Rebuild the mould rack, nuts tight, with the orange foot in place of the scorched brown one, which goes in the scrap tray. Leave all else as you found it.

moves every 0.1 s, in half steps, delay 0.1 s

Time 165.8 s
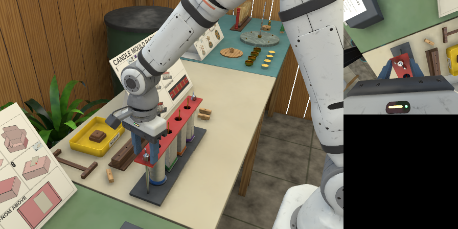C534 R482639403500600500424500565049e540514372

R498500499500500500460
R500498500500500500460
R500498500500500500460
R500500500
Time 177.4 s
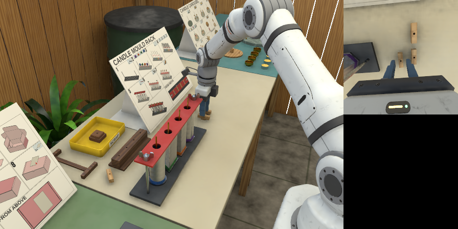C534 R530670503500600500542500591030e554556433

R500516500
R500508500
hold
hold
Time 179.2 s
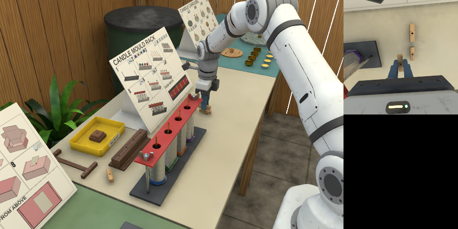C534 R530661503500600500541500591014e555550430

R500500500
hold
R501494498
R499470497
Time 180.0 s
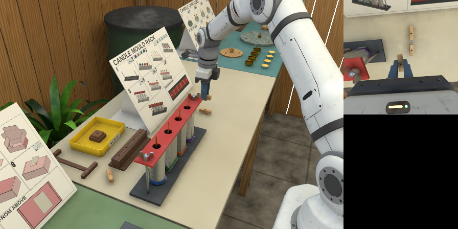C534 R529645501500600500541500591014e556541424

R476416453
R469428444
R466438436
R462450426
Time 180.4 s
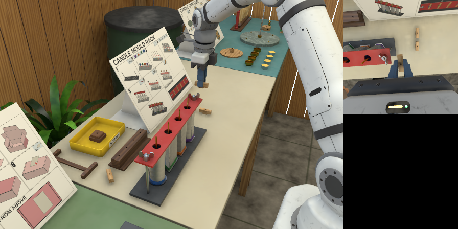C534 R522629489500600500541500591014e556529412

R460460420
R461472423
R464488431
R473512450
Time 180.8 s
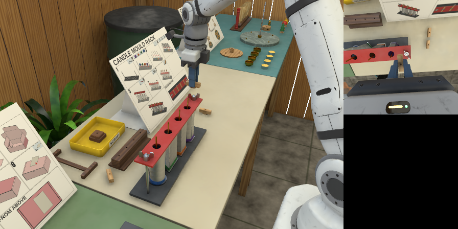C534 R514623472500600500541500591014e554521400

R484530472
R494536489
R499532497
R500518500
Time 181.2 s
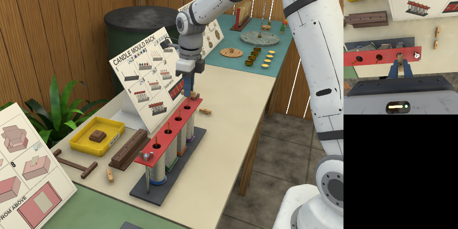C534 R512630468500600500541500591014e552522401

hold
R500500500
hold
R500504500
R497522497
R496540494
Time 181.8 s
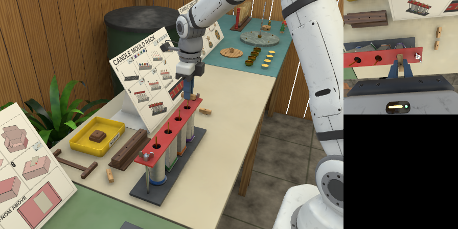C534 R512631469500600500541500591014e551523402

R495538496
R498524499
R500516500
R500512500
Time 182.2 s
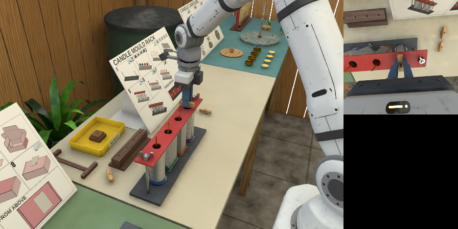C534 R511638468500600500541500591014e550525404

R500508500
hold
hold
hold
R500502500500502500514
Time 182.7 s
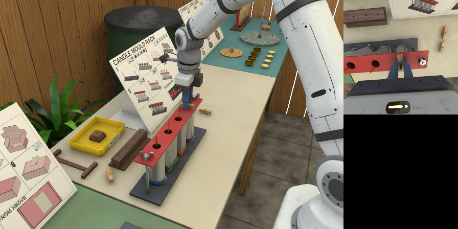C534 R511639468500600500541500591014e549525404

R500502500500502500511
R500502500500500500500
hold
hold
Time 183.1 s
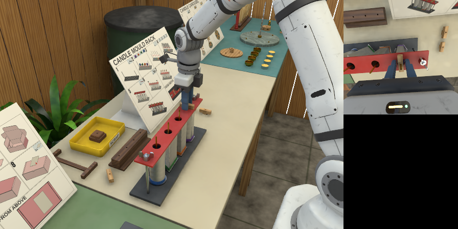C534 R511640468500600500542500591028e549525404

hold
hold
hold
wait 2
R500470500
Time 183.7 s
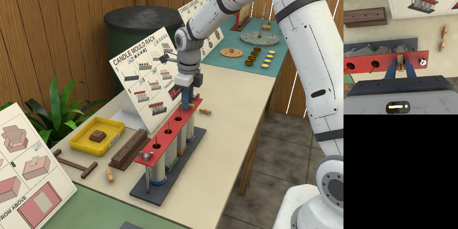C534 R511640468500600500542500591025e549525404

R501438503
R504414506
R508406512500500500505
R511404526
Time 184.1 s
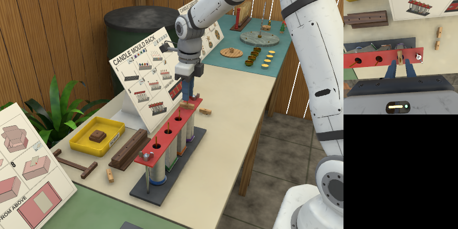C534 R511626469500600500542500591025e553520399

R517412537
R525438554
R531468565
R535504577
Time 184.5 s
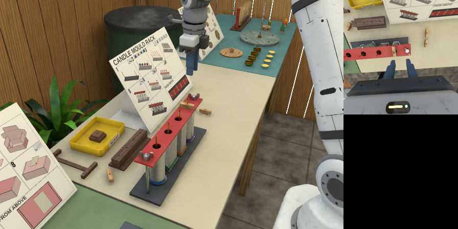C534 R516609478500600500541500591030e557521401

R537530583
R538550581
R536562576
R531572567
